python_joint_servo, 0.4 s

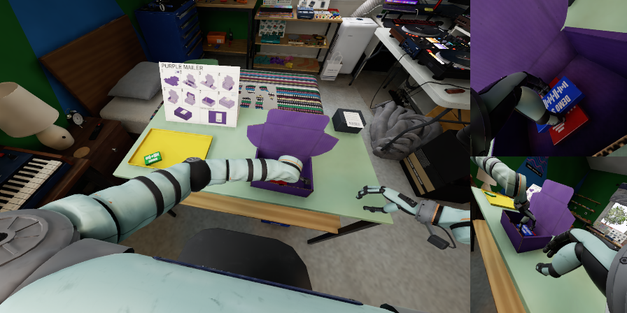R joints 66 100 -117 109 23 38 48, 334 -366 133, 3 47 -88, 83 48 29, 23, tips 13 21 104, 18 58 105, 4 57 105. L joints 58 -1 -71 65 40 -88 106, 466 -121 33, 0 0 -100, -100 4 0, 45, tips 13 -7 105, 18 -64 105, 3 -64 105. Torso joints 321. Base. Head 10 52. Camera 94 11 640, 56 11 -82, 17 -98 -1
right.servo_j([1.145, 1.748, -2.036, 1.899, 0.396, 0.663, 0.835])
right.gripper.move(0.023)
right.move_thumb(0.013, 0.021, 0.104)
right.move_index(0.018, 0.058, 0.105)
right.move_middle(0.004, 0.057, 0.105)
left.servo_j([1.007, -0.026, -1.246, 1.130, 0.692, -1.533, 1.853])
left.gripper.move(0.045)
left.move_thumb(0.013, -0.007, 0.105)
left.move_index(0.018, -0.064, 0.105)
left.move_middle(0.003, -0.064, 0.105)
torso.move(0.321)
base.move(0.000, 0.000, 0.000)
head.move(0.176, 0.906)

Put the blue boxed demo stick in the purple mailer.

right.servo_j([1.145, 1.747, -2.036, 1.898, 0.396, 0.663, 0.835])
right.move_index(0.019, 0.057, 0.105)
left.servo_j([1.004, -0.023, -1.247, 1.129, 0.690, -1.525, 1.851])
left.gripper.move(0.046)
left.move_thumb(0.013, -0.006, 0.105)
left.move_index(0.018, -0.066, 0.105)
left.move_middle(0.003, -0.066, 0.105)
